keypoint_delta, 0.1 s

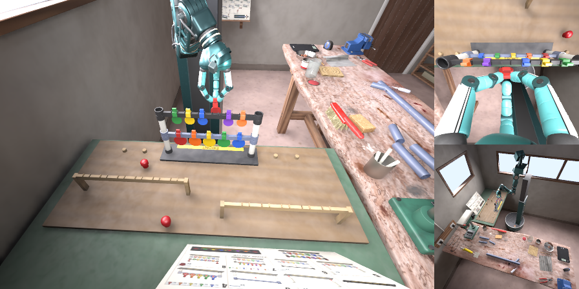R -4 340 562, 0 99 -11, -83 6 55, 10, tips 0 -15 151, 14 8 152, -8 4 149. Base. Camera 612, 0 71 71, 100 -1 0

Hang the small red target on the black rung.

R502502501496500501504500496t500502499i498496498m498501501 B500500500
